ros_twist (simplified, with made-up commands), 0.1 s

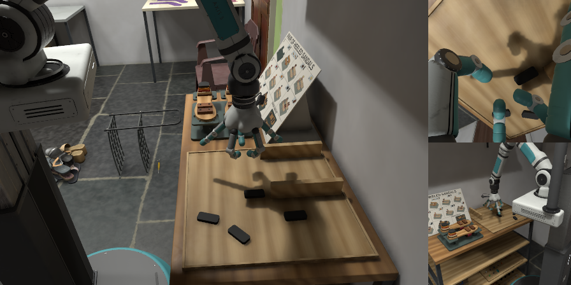R 529 -62 908, 0 0 -100, -21 -98 0, 39, tips 0 -28 133, 109 -35 133, 16 22 132, -16 22 133, -111 -36 131. Base. Camera 297 -762 1442, 17 81 -56, 97 -24 -4

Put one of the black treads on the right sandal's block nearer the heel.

twist: {linear: {x: 0.017, y: -0.108, z: -0.048}, angular: {x: 0.00, y: 0.00, z: 0.00}}
gripper: {position: 0.039}
thumb: {thumb_x: 0.000, thumb_y: 0.000, thumb_z: 0.000}
index: {index_x: 0.000, index_y: 0.000, index_z: 0.000}
middle: {middle_x: 0.000, middle_y: 0.000, middle_z: 0.000}
ring: {ring_x: 0.000, ring_y: 0.000, ring_z: 0.000}
little: {little_x: 0.000, little_y: 0.000, little_z: 0.000}
cmd_vel: {linear: {x: 0.000, y: 0.000}, angular: {z: 0.00}}
